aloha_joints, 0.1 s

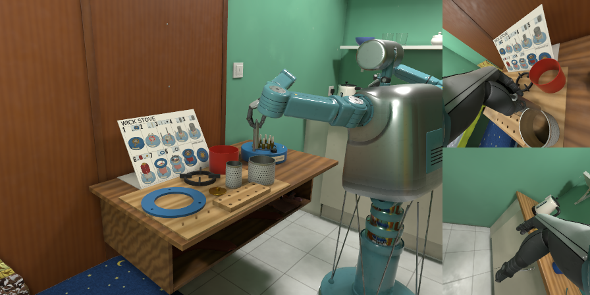R joints 75 98 -40 113 77 -85 44, 423 -521 283, 0 0 -100, 88 -48 0, 96, tips 15 -12 123, 21 106 124, 4 106 125. L joints 124 72 -94 131 71 -115 108, 421 382 245, 0 2 -100, -51 -86 -2, 10, tips 16 -33 124, 22 -57 125, 5 -58 126. Torso joints 243. Base. Camera -561 1283 538, 77 -56 -29, -58 -81 2
[2.162, 1.263, -1.640, 2.294, 1.247, -2.014, 1.884, 0.10, 0.016, -0.033, 0.124, 0.022, -0.057, 0.125, 0.005, -0.058, 0.126, 1.309, 1.715, -0.699, 1.976, 1.346, -1.478, 0.765, 1.00, 0.015, -0.012, 0.123, 0.021, 0.106, 0.124, 0.004, 0.106, 0.125, 0.243, 0.000, 0.000, 0.000]

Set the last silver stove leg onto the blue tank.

[2.284, 1.025, -1.802, 2.218, 1.374, -1.992, 2.119, 0.00, 0.016, -0.047, 0.119, 0.021, -0.049, 0.122, 0.005, -0.051, 0.123, 1.313, 1.715, -0.692, 1.973, 1.349, -1.485, 0.761, 1.00, 0.015, -0.012, 0.123, 0.021, 0.106, 0.124, 0.004, 0.106, 0.125, 0.241, 0.000, 0.000, 0.000]
